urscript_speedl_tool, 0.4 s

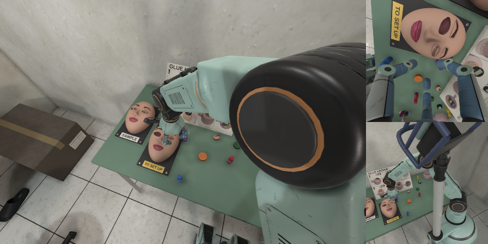R -39 571 330, 1 100 5, 53 -5 85, 47, tips 0 -32 147, 27 15 147, -27 16 147. Base. Camera 707, 0 82 58, 100 0 0

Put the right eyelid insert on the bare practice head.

speedl(in_tool([-0.138, 0.155, 0.064, -0.02, 0.03, 0.44]), a=5)
rq_move(168)
set_thumb([0.000, 0.000, 0.000])
set_index([0.000, 0.000, 0.000])
set_middle([0.000, 0.000, 0.000])
set_base([0.000, 0.000, 0.000])
